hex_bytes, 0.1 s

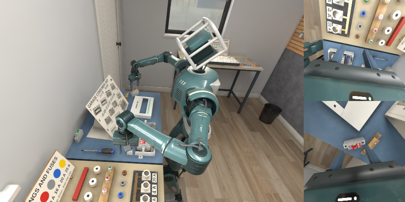R -108 748 1270, 0 100 -1, -72 -1 -70, 63. L -78 652 486, 0 100 0, -100 0 3, 54. Base. Camera 847, 4 58 81, 100 -6 0

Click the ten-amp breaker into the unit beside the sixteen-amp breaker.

7FF7FE8738008008006D3800800800800800800822800800800
